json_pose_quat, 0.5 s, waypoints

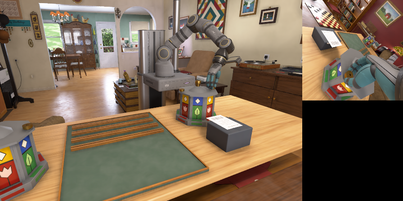R 509 36 163, 0 0 -100, 23 -97 0, 17, tips 13 24 104, 20 54 105, 5 54 105. Base. Camera 1178 -589 381, -87 38 -32, 40 92 -2
{"arm": {"position": [0.509, 0.036, 0.163], "rotation": [0.000, -0.993, -0.118, -0.001], "gripper": 0.017, "thumb": [0.013, 0.024, 0.104], "index": [0.020, 0.054, 0.105], "middle": [0.005, 0.054, 0.105]}, "base": [0.000, 0.000, 0.000]}

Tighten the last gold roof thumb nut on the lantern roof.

{"arm": {"position": [0.509, 0.037, 0.162], "rotation": [0.003, -0.999, 0.035, 0.001], "gripper": 0.001, "thumb": [0.015, 0.047, 0.096], "index": [0.018, 0.043, 0.101], "middle": [0.005, 0.045, 0.101]}}
